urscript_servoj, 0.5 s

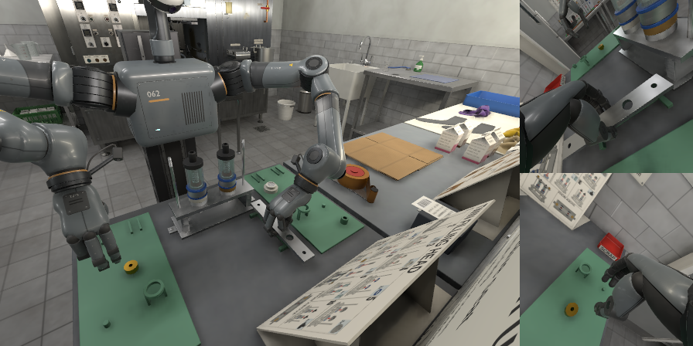R joints 111 110 -118 129 -109 46 -132, 468 -276 130, 1 0 -100, 100 0 1, 42, tips 16 18 123, 26 76 125, 6 76 124, -13 40 67. L joints 88 64 -112 89 -29 43 93, 538 115 41, -1 1 -100, 1 100 1, 30, tips 16 -23 124, 26 -70 125, 6 -70 125, -14 -43 56. Torso joints 585. Base. Camera 891 -209 527, -68 49 -55, 56 83 4
servoj([1.9347, 1.9188, -2.0529, 2.2445, -1.8964, 0.8106, -2.3049]) # right
rq_move(144) # right
set_thumb([0.016, 0.018, 0.123]) # right
set_index([0.026, 0.076, 0.125]) # right
set_middle([0.006, 0.076, 0.124]) # right
set_ring([-0.013, 0.040, 0.067]) # right
servoj([1.5364, 1.1158, -1.9561, 1.5455, -0.5133, 0.7572, 1.6268]) # left
rq_move(174) # left
set_thumb([0.016, -0.023, 0.124]) # left
set_index([0.026, -0.070, 0.125]) # left
set_middle([0.006, -0.070, 0.125]) # left
set_ring([-0.014, -0.043, 0.056]) # left
set_torso([0.585])
set_base([0.000, 0.000, 0.0000])

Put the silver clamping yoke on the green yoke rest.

servoj([1.9347, 1.9214, -2.0530, 2.2463, -1.8973, 0.8106, -2.3053]) # right
set_thumb([0.017, 0.018, 0.123]) # right
set_middle([0.006, 0.077, 0.124]) # right
servoj([1.5020, 1.0963, -1.9559, 1.5325, -0.5162, 0.7305, 1.6069]) # left
rq_move(214) # left
set_thumb([0.020, -0.046, 0.117]) # left
set_index([0.025, -0.058, 0.122]) # left
set_middle([0.006, -0.057, 0.121]) # left
set_ring([-0.013, -0.042, 0.057]) # left
set_base([0.000, 0.000, -0.0001])
